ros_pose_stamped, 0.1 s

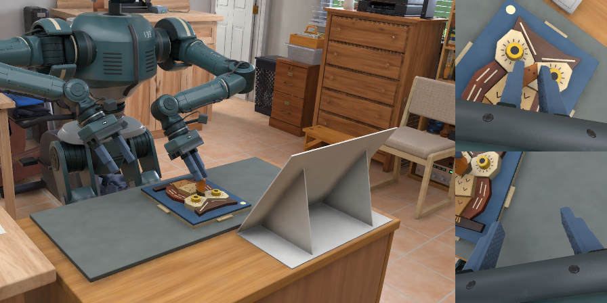R 412 -195 151, 54 31 -78, 50 -87 0, 70. L 493 2 100, 56 22 -80, 38 -93 1, 18. Base. Camera 1456 -781 633, -69 63 -35, 65 76 7
right_pose: {position: {x: 0.4122, y: -0.1947, z: 0.1507}, orientation: {x: -0.912, y: -0.243, z: -0.321, w: 0.084}}
right_gripper: {position: 0.0698}
left_pose: {position: {x: 0.4932, y: 0.0023, z: 0.1003}, orientation: {x: -0.931, y: -0.185, z: -0.310, w: 0.057}}
left_gripper: {position: 0.0181}
base: {forward: 0.0000, left: 0.0000, turn_left: 0.000}

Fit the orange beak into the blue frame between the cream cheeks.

right_pose: {position: {x: 0.4122, y: -0.1946, z: 0.1507}, orientation: {x: -0.912, y: -0.243, z: -0.321, w: 0.084}}
left_pose: {position: {x: 0.4932, y: 0.0023, z: 0.0924}, orientation: {x: -0.931, y: -0.185, z: -0.309, w: 0.055}}
left_gripper: {position: 0.0000}
